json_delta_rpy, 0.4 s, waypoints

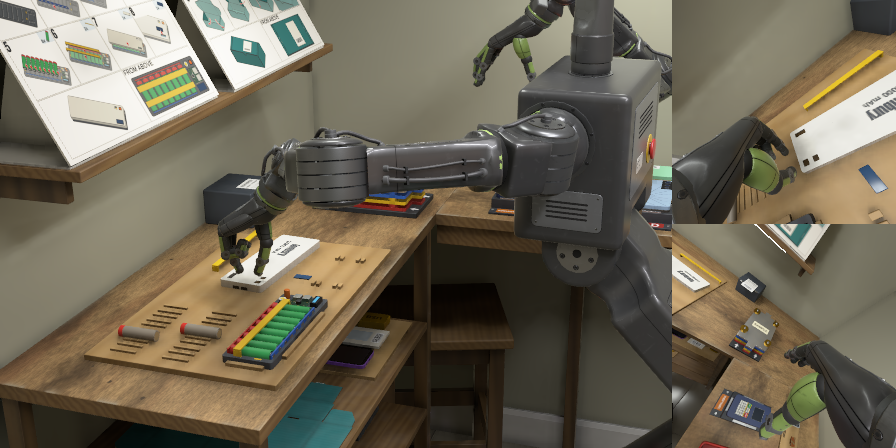R 267 -381 267, 0 0 -100, 100 0 0, 96, tips 15 -12 123, 21 106 124, 4 106 125, -13 107 122, -28 104 102. L 531 225 58, -1 0 -100, -100 -9 1, 9, tips 15 -30 124, 15 -64 125, 6 -44 74, -10 -41 64, -22 -39 59. Base. Camera -307 1585 721, 41 -84 -35, -90 -43 -3

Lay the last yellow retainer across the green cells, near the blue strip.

{"right": {"position": {"x": 0.4, "y": -0.5, "z": -0.6}, "rotation": {"roll": 0.1, "pitch": 0.0, "yaw": 0.0}}, "left": {"position": {"x": 100.9, "y": -132.8, "z": -11.3}, "rotation": {"roll": -0.1, "pitch": -0.3, "yaw": -0.4}, "grip": 0.10, "thumb": {"thumb_x": 0.2, "thumb_y": 0.0, "thumb_z": 0.1}, "index": {"index_x": 0.1, "index_y": -0.7, "index_z": 0.3}, "middle": {"middle_x": -0.1, "middle_y": 0.3, "middle_z": 0.0}, "ring": {"ring_x": 0.0, "ring_y": 1.0, "ring_z": 1.3}, "little": {"little_x": 0.3, "little_y": 0.1, "little_z": -0.6}}}
